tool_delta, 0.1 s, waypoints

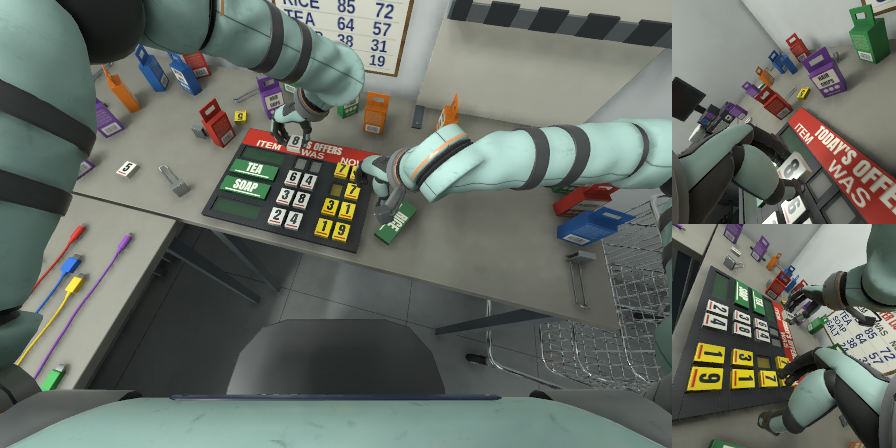R 66 413 273, 0 100 0, -51 0 86, 46, tips 13 10 105, 18 69 106, 3 69 106. L -90 417 411, 0 100 0, 97 0 -26, 24, tips 13 -20 104, 18 -56 105, 4 -57 105. Base. Head 0 54. Camera 502, 0 89 45, 100 0 0

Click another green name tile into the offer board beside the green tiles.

R465463512500500472509t499495500i500504500m500505500 L500503541500500499486t502478493i499513496m500509496 B500500500 E501500
